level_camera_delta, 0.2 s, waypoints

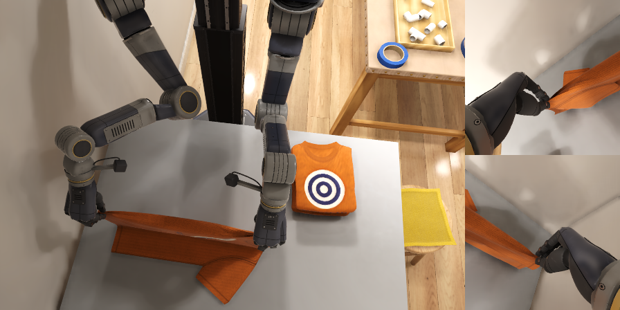R -366 908 210, 0 100 0, -13 0 -99, 0, tips 15 36 125, 21 50 126, 4 51 126, -13 47 121, -28 49 109. L 62 908 152, 0 100 0, 13 0 99, 0, tips 16 -38 126, 22 -52 126, 9 -52 126, -12 -47 122, -28 -49 109. Base. Camera 1890, -1 92 39, 100 1 0

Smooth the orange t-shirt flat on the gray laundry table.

R500500500500500500499t507546472i497473485m501485492r500500500l500500500 L500500501t506452470i496529485m496514492r500500500
